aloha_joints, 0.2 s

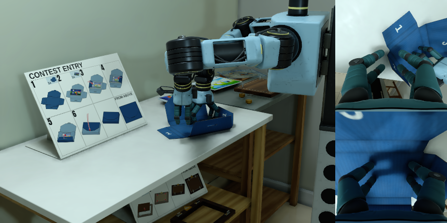R joints 84 35 -111 108 -103 69 26, 402 -104 794, 0 0 -100, -63 -77 0, 70, tips 19 -43 129, 19 44 129, -19 43 129, -19 -43 129. L joints 94 49 -110 121 -98 53 -1, 410 83 869, 11 -34 -94, 25 -90 35, 28, tips 19 23 131, 19 -22 131, -19 -22 131, -19 22 131. Torso joints 673. Base. Camera -155 1505 1394, 38 -87 -31, -92 -40 -1
[1.636, 0.852, -1.927, 2.110, -1.707, 0.924, -0.021, 0.25, 0.019, 0.023, 0.131, 0.019, -0.022, 0.131, -0.019, -0.022, 0.131, -0.019, 0.022, 0.131, 1.473, 0.609, -1.930, 1.889, -1.795, 1.208, 0.451, 0.63, 0.019, -0.043, 0.129, 0.019, 0.044, 0.129, -0.019, 0.043, 0.129, -0.019, -0.043, 0.129, 0.673, 0.000, 0.000, 0.000]

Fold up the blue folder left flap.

[1.627, 0.837, -1.917, 2.001, -1.548, 0.940, -0.378, 0.27, 0.019, 0.023, 0.131, 0.019, -0.023, 0.131, -0.019, -0.023, 0.131, -0.019, 0.023, 0.131, 1.462, 0.603, -1.940, 1.874, -1.796, 1.194, 0.445, 0.60, 0.018, -0.043, 0.129, 0.019, 0.040, 0.130, -0.019, 0.042, 0.130, -0.019, -0.041, 0.130, 0.672, 0.000, 0.000, 0.000]
